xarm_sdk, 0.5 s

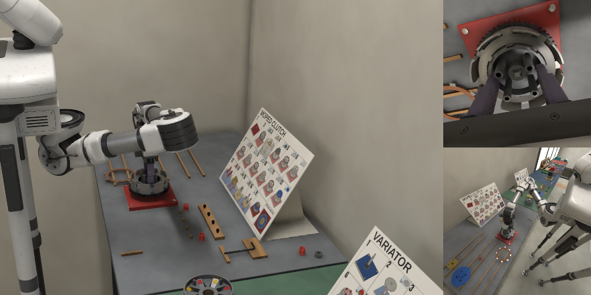R 505 158 81, 1 -1 -100, -1 -100 1, 54. Base. Camera 229 -1472 903, 28 87 -40, 95 -30 3
arm.set_servo_cartesian([505.3, 157.8, 80.5, 179.6, -0.3, -0.6])
arm.set_gripper_position(414)
base.move(0.0, 0.0, 0.0)

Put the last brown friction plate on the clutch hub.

arm.set_servo_cartesian([496.3, 178.9, 119.7, 179.6, -0.3, -0.6])
arm.set_gripper_position(445)
base.move(-0.1, 0.1, 0.0)
